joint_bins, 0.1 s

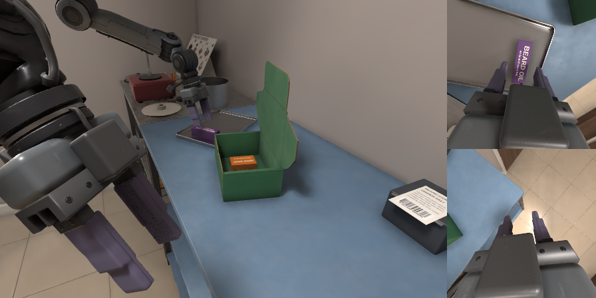R joints 1 71 -54 123 -6 -58 94, 352 -343 232, 50 -15 -85, -24 -97 3, 44. L joints -21 19 11 88 -43 -45 9, 310 363 69, 24 -12 -96, -46 -89 0, 57. Torso joints 743. Base. Camera 430 -500 425, -5 87 -48, 100 4 -2

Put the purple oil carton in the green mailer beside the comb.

128 128 128 128 128 128 128 119 132 128 125 120 133 131 124 156 128 128 128 128
